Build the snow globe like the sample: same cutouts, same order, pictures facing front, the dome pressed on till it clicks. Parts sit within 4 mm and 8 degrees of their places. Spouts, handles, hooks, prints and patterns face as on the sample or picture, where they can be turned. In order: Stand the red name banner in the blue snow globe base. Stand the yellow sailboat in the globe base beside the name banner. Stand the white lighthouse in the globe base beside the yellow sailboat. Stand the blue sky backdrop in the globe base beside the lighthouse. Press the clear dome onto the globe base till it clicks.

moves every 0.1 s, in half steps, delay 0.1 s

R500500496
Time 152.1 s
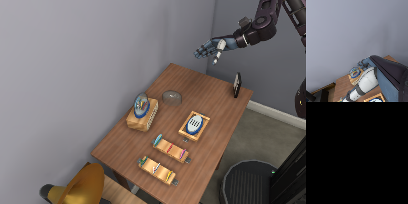C549 R535623407428548450454522586081t513490603i518589604m503590605r489590602l476588586e611585463

R500494496
R502480496e500482500
R502462498e500464500
R502450498e502452500
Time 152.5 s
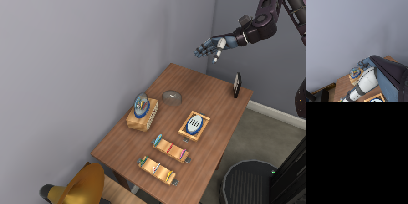C549 R535619407428548450454522586081t513490603i518589604m503590605r489590602l476588586e611581463

R502448496e502452500
R500448496e502454500
R500452496e500454500
R500464496e496456500
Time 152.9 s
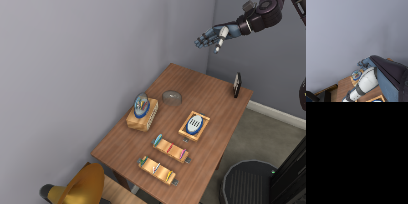C549 R535609407428548450454522586081t513490603i518589604m503590605r489590602l476588586e612571463

R502482496e494470501
hold
hold
hold
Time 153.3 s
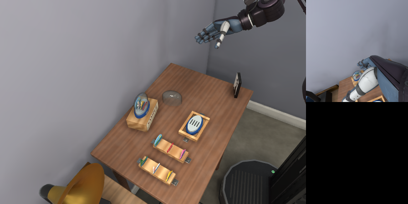C549 R535607407428548450454522586081t513490603i518589604m503590605r489590602l476588586e611568463

hold
hold
B502501502
B508507509
B518515521
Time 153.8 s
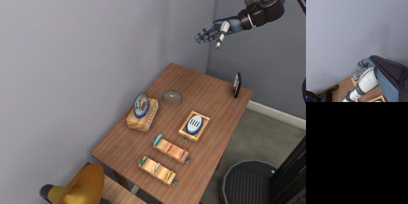C549 R535606406429548449454522586081t513490603i518589604m503590605r489590602l476588586e610568463

R489502493 B529525533
B538532543
B544538550
B547541554
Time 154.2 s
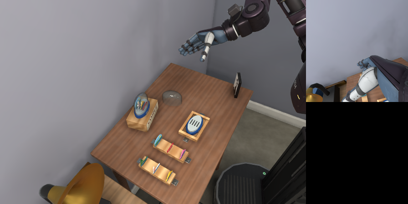C549 R516606387434548442445522581081t513490603i518589604m503590605r489590602l476588586e589568453

B548542554
B546540552
B541535547
B533528539
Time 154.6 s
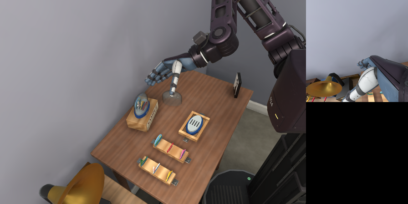C549 R489607352445549432432522570081t513490603i518589604m503590605r489590602l476588586e548568428

B524521528
B514512516
hold
hold
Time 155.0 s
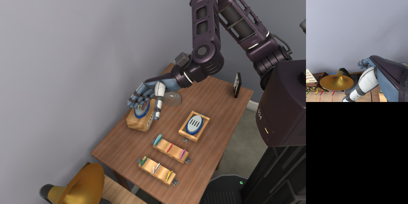C549 R483607339449549429429522566081t513490603i518589604m503590605r489590602l476588586e537567419

hold
hold
hold
hold
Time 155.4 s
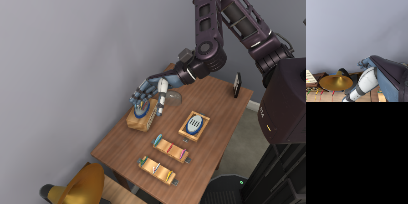C549 R484606341449548429429522566081t513490603i518589604m503590605r489590602l476588586e537568419

hold
hold
hold
E492501
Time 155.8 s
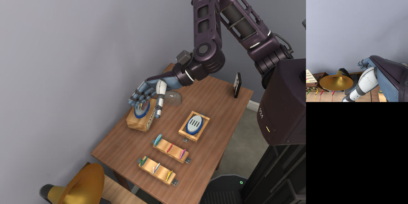C549 R484606341449548429429522566081t513490603i518589604m503590605r489590602l476588586e537568419

E469505
E435511
E402516
E378520
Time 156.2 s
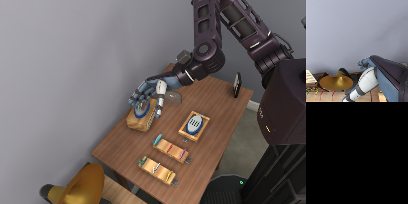C549 R484606341449548429429522566081t513490603i518589604m503590605r489590602l476588586e537568419

E372521
E383520
E411515
E446509
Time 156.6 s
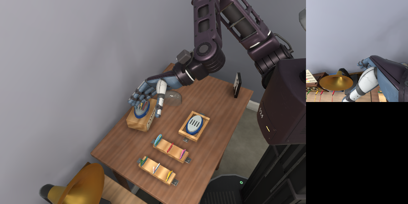C549 R484606341449548429429522566081t513490603i518589604m503590605r489590602l476588586e537568419

hold
hold
hold
hold
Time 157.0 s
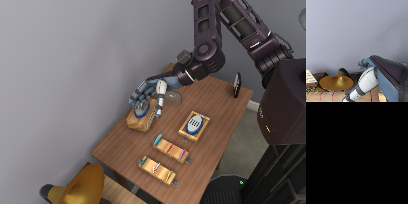C549 R484606341449548429429522566081t513490603i518589604m503590605r489590602l476588586e537568419

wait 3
Ri499500500m500492500r500497501
Ri497500500m500471494r500480500l501490505
Ri496500500m501454476r501451484l504464503
Ri496500500m502459464r502450462l506447484
Rm502478468r502469457l505459461
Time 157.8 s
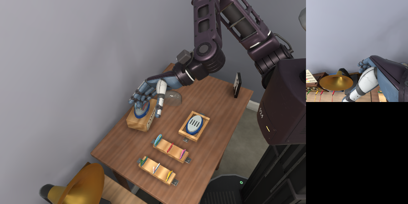C549 R484606341449548429429522566067t513490603i514589604m503550590r490552595l479562592e537568419

Rr501491473l502483463
Rm500498494l501498482
Rm500499495
R502504496502504499500t500508501i500488501r500501496l500500497
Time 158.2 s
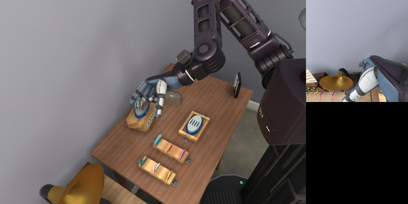C549 R484606341449548429429522566061t513489603i513589604m505537566r491533559l482532553e537568419

R506516501506514494500t500512501i500484501e508480473
R509528503508526487500t500515501i500486501e517462450
R513540508511540483500t500512500i500487500e524452427
R515550512512548478500t500512500i500487500e525454407
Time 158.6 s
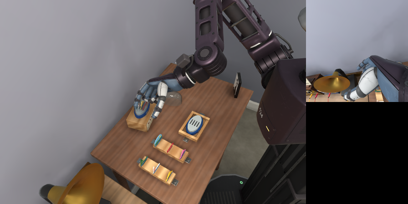C549 R484610342445553435436523573042t513501605i513574605m505536562r491534556l482533550e539564414

R514556514512554475500t500513500i500488500e515470404
R514560514513556472500t500511500i500488500e508484404
R514562517509558470500t500509500i500495500e500496409
R511562517506558470500t500509500i500494500e489510421
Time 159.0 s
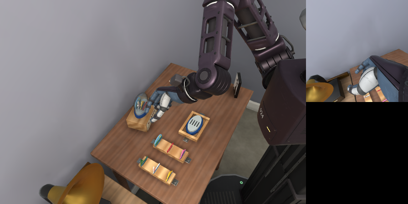C549 R487623346436569466475524594017t513517605i513557606m505536562r491534556l482533550e542557391

R511562517505558468500t500505499i501492498e466530446
R512564518503556469500t499500500i500498500e460540457
R510564519501556468500t500507498i501493498e467536457
R509564521498554468500t502522492i503481492m500500498r500500498l500501498e476532456
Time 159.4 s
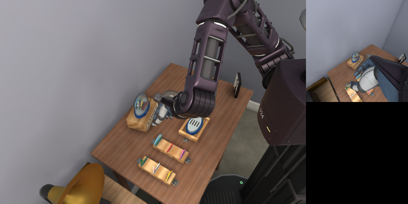C549 R489636351444583493519522596009t513522604i513552605m505536562r491534556l482533550e536564380

R512564521495556467500t500502500i499501500m500501500r500499500l500501500e475534462
R512566521492556469500t501507498i501494498m500500499r500500499l500500499e472538473
R510566522489556469500t499492503i498509503m500500501r500500501l500500501e468540485
R511566524486554471500t500494502m500500501e464544500
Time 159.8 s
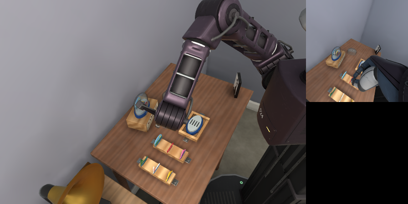C549 R492650356464593507559517579000t513533602i514544603m505537561r491534555l482533549e530571374

R513568527481554472500e456548527
R513570527478554474500t500498501e449556553
R512570528478556474500e448564570
R512568528476554475500e451570583
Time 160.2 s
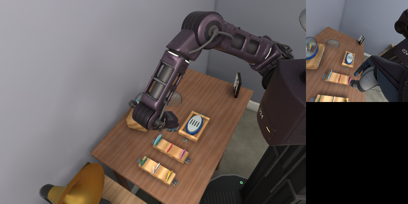C549 R494662361483598505584512553006t513526604i513551605m505537562r491534556l482533550e523579379

R512568528473554477500e460576603
R513570530471554481500e470588621
R515572531470554484500e485592625
R517572532468554488500e500586620
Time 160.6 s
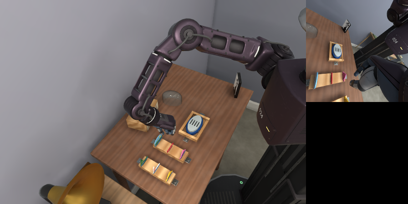C549 R496676366499600490599503516006t513526605i513552605m505537562r491534556l482533550e515594399

R518574531466554492500e516590622
R519574528465554494500e533592622
R519576528465552497500e547600618
R519574528465550502500e563598609
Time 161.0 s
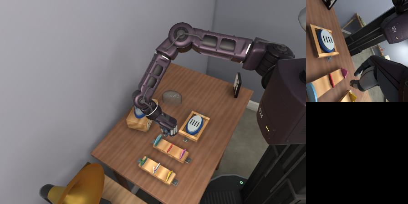C549 R500693373497594465596494474006t513526605i513552605m505537562r491534556l482533550e520618429

R515568523467548505500
R514562517471542507500
R509548506478530507500
R504532499487520506500
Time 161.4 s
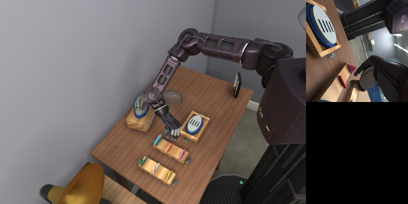C549 R502705377483585450586488450006t513526605i513552605m505537562r491534556l482533550e529630441

R500520493
R499510491
hold
hold
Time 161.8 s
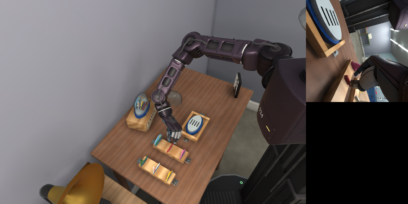C549 R502711376476582447581487443006t513526605i513552605m505537562r491534556l482533550e531635443

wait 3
R502498496
hold
hold
R500506493
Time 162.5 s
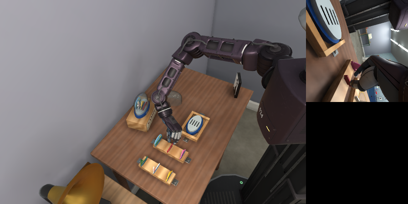C549 R502710376476582447581487443006t513526605i513552605m505537562r491534556l482533550e531635443

R497514488498502501500
R493520483
R494522480
R494516484
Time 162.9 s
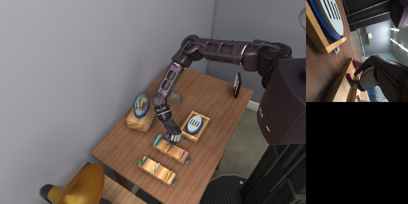C549 R500714373475581447581487443006t513526605i513552605m505537562r491534556l482533550e530638440

R498510489
hold
hold
hold
Rt500507500i500497501
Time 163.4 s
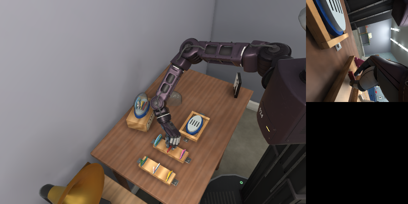C549 R500715372475581447581487443006t513526605i513552605m505537562r491534556l482533550e529639439

hold
Rt500507500i501495500
Rt500506499i501493499
R503498498t500501499i501494499
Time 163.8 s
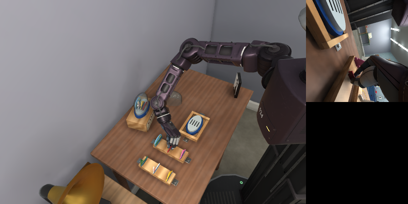C549 R500715372475581447581487443000t513533605i514547606m505537562r491534556l482533550e529639439

R503494498t500503499i500497500
R503488498t501508498i501496498m500500498r500500498l501500499
R501480497m500500497l501500498
R501476497t501508498i501495498r500500497
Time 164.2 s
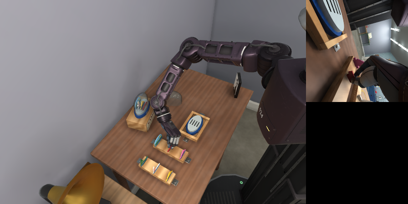C549 R500713372475581447581487443000t513534605i514546605m505537561r492534554l482533549e529638440

R503476498m500500497l500500498
R502480499t500505498r500500498l500500498
R502488499m500500498r500501498
R501494497
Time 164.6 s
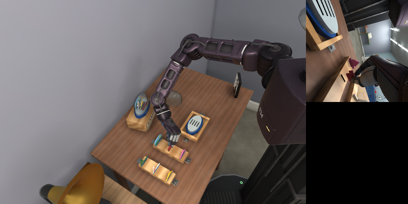C549 R500709372475581447581487443000t513534605i514546606m505537558r492534552l482533547e530635441

hold
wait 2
R514498507
R528496520499502498500
R550492539
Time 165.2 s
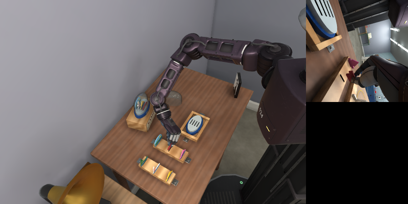C549 R501709373475581447581487442000t513534605i514546606m505537557r492535551l482533546e532635443

R566492552498500497500
R580490562498500497500
R584490565498500497500
R585490566498500497500
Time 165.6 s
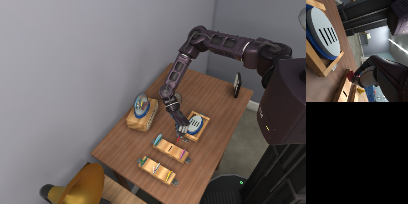C549 R515707385476581446580485442000t513534605i514546606m505537557r492535551l482533546e545632455

R582492563498500497500
R573496555498500497500
R558502543498500497500
R538508528
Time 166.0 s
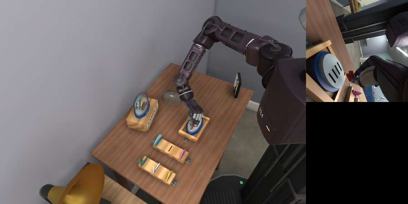C549 R529706396477580445579483442000t513534605i514546606m505537557r492535551l482533546e557630462

R520512516
R508514504
R503512501
hold
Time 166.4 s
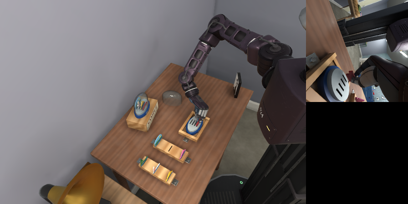C549 R534708400478580444579481442000t513534605i514546606m505537557r492535551l482533546e562630464

R499502498
hold
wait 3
R499500498
R497502499
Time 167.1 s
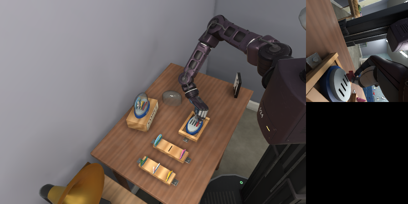C549 R534709401478580444579481442000t513534605i514546606m505537557r492535551l482533546e561630464

hold
R499504498
R501506497
R501506497
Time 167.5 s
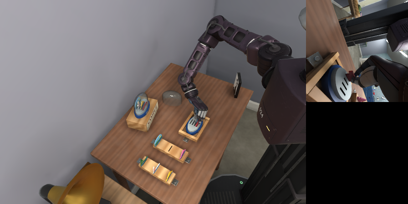C549 R534710401478580444579481442000t513534605i514546606m505537557r492535551l482533546e560631463

R502504499
Rt502506499i501493498m500500499r500500499l500501499
hold
hold
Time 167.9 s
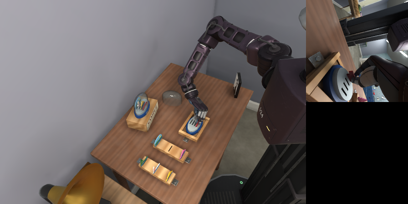C549 R534711401478580444579481442000t513534605i514546606m505537557r492535550l482534546e560631463

hold
hold
R501506497t502511496i502489496
R501510497t503517493i503483492m500500499r500501499
R499512498t503520491i503480490m500501498r500501498l500500499
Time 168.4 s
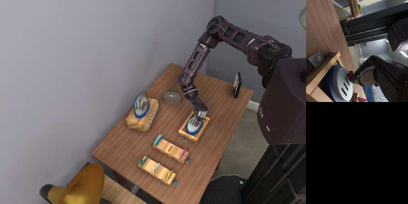C549 R534711401478580444579481442000t513535605i514546606m505537556r492535550l482534545e560632463

R499512498m500500498l500501498
R499514498t504518492m500500498r500501498
R499516498i503480490m500500498
R499516498
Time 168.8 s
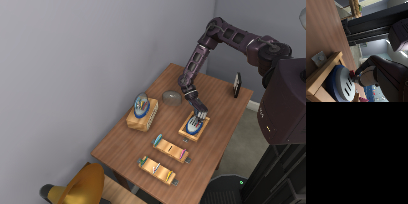C549 R534713401478580444579481442000t512536604i515546606m505537554r492536548l482535544e559633463

R499516498
Rt507516493l500500499
Rt505518492
hold
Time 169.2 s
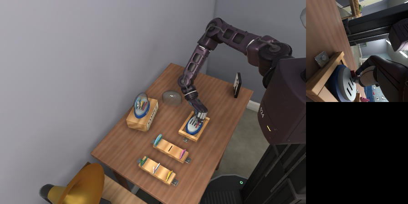C549 R534714401478580444579481442000t510537604i513546606m505537553r492536547l481535543e559633463

hold
R498510497
R499506498t504513495i503484494
R497504499t501505498i501495498
R498502501t500499500i499501500
R500500500t500496500i499502499
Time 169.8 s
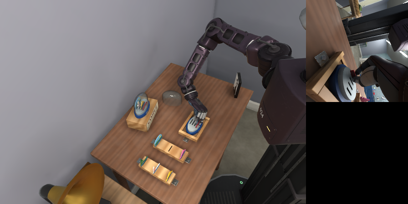C549 R534714401478580444579481442000t510538603i514549606m505537553r492536547l481535542e559633463

Rt500495500i499502499
hold
hold
Rt501497500m500500502r500499501l500500501
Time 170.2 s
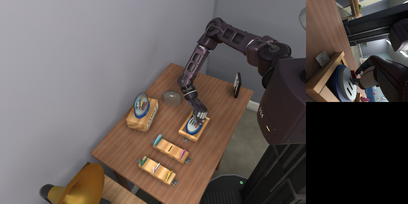C549 R534714401478580444579481442000t509533603i513551605m505537553r492536547l481535542e559633463

Rt502497501i500499500m500498503r500499504
Rt502497501m500499506l501498504
R499490496t502495501i500502500m500500504l501498505
R498476497t503494501m500500503r500498503
R487468477t502495500m500500502r500498503
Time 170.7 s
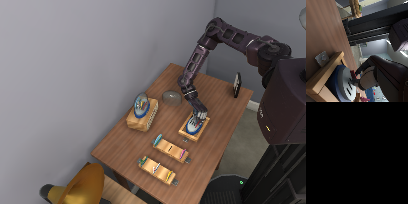C549 R534712401478580444579481442003t512529604i513551605m505536558r492535551l482533547e560632463

R469474446503500501500t501498500m500500502r500499503l500500501
R453480418m500500502l500500501
R444486405501500502500m500500502l500500501
R441490400501500502500m500500502r500500501l500500501
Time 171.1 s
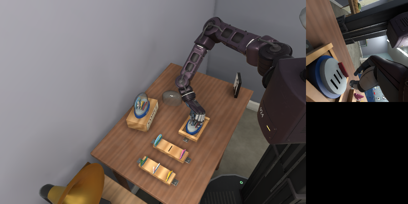C549 R528708393478581445579482442007t513525604i513553605m505536560r492533555l482533549e554631461

R442492402502498503500
R442490402
R443490403
R443490403502500503500
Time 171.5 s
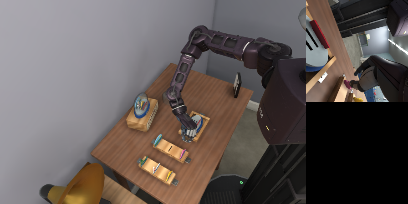C549 R515706370477581446580484443007t513525604i513553605m505536562r492533555l482533549e534634446

R443490403e432500423
R449494409502500503500
R456498419
R467502440
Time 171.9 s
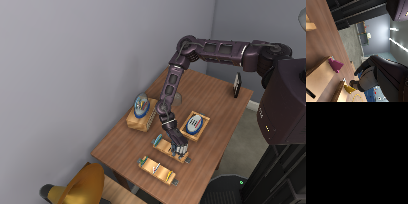C549 R503704352476582447581486443007t513525604i513553605m505536562r492533555l482533549e522635431

R480506458499500503500
R489508476
R496510486
R500508493
